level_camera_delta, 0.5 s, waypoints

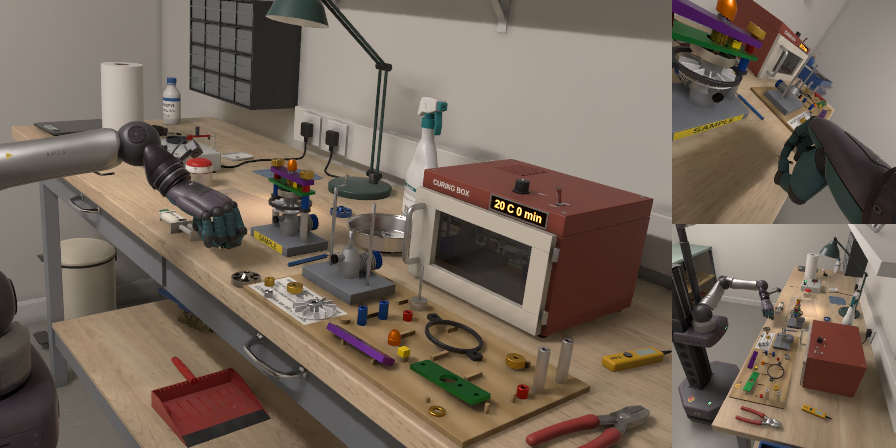R -156 432 1141, 29 96 -4, 84 -27 -47, 0, tips 18 38 106, 19 52 108, 7 44 67, -10 41 59, -21 40 54. Base. Camera 456, 2 31 95, 100 -7 0

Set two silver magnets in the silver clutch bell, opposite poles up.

R521494467438429505501t501504498i501497498m500501496r500502497l500501499
